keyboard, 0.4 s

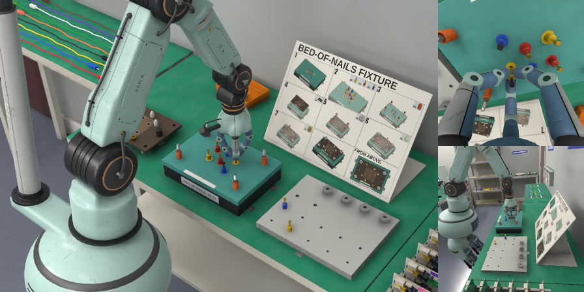R -18 1191 1396, 0 100 0, -3 0 100, 5, tips 0 -10 145, 10 6 146, -10 5 145. Base. Camera 2081, -3 64 77, 100 5 0

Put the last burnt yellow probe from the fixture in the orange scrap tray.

> r33 w4 x5 thumb 0 -6 4 index 8 5 7 middle -7 5 7
